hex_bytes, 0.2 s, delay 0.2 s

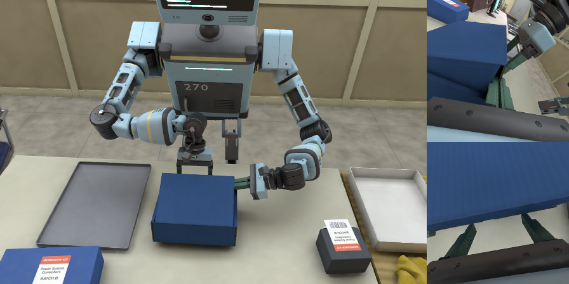R -53 843 844, -2 96 -28, -100 -1 4, 90. L 68 827 817, -94 33 13, 5 -23 97, 2. Base. Camera 934, 1 62 79, 100 -1 0

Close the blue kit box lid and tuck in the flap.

7EC7F07988038428202E18318097EC7858006F2FFF800800800
